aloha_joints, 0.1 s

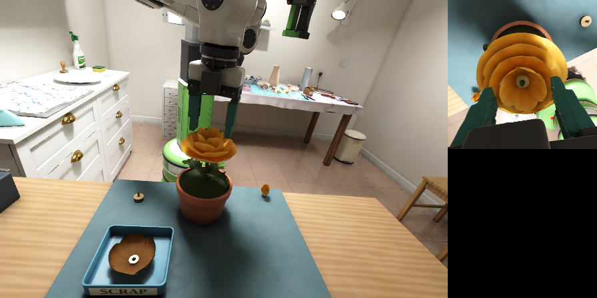R joints 80 104 -93 109 103 -82 68, 766 -282 236, 0 0 -100, -64 -77 0, 64. Torso joints 404. Camera 1136 -459 410, -76 44 -47, 43 89 14
[1.397, 1.822, -1.622, 1.910, 1.793, -1.438, 1.187, 0.68, 0.404]

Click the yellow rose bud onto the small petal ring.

[1.395, 1.869, -1.584, 1.906, 1.851, -1.459, 1.189, 0.45, 0.404]
